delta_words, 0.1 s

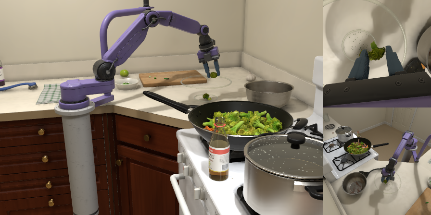R 236 425 1743, 26 96 4, 94 -24 -25, 37. Camera 1463, -1 32 95, 100 3 0

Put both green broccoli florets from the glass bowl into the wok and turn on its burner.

R left 5 up 39 near 29 ccw 1 tipleft 1 close 2
